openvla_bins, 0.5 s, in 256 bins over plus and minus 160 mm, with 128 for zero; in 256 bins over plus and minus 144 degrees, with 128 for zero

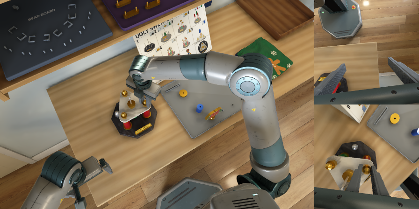R -51 -10 984, 0 42 91, 87 45 -22, 25. L -225 266 776, 1 42 91, -84 50 -23, 128. Base. Camera 1054, -1 -42 -91

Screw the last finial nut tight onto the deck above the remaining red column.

128 128 128 128 135 143 0 128 128 128 128 128 128 255 128 128 128
